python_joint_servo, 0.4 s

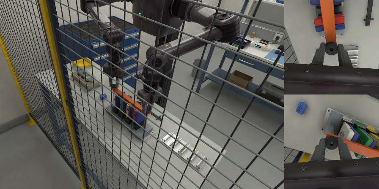R joints 85 -1 -106 79 -74 -3 145, 430 69 1029, 0 0 -100, -43 90 0, 27. L joints 100 62 -125 105 -63 -2 -150, 432 324 1029, 0 -1 -100, -98 19 0, 27. Torso joints 928. Base. Camera 975 728 1651, -60 -50 -62, -69 72 9
right.servo_j([1.477, -0.019, -1.841, 1.385, -1.292, -0.048, 2.532])
right.gripper.move(0.027)
left.servo_j([1.744, 1.079, -2.183, 1.830, -1.099, -0.035, -2.618])
left.gripper.move(0.027)
torso.move(0.928)
base.move(0.000, 0.000, 0.000)

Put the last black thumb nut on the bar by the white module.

right.servo_j([1.476, -0.021, -1.842, 1.383, -1.292, -0.049, 2.539])
right.gripper.move(0.042)
left.servo_j([1.742, 1.073, -2.184, 1.829, -1.103, -0.038, -2.614])
left.gripper.move(0.042)
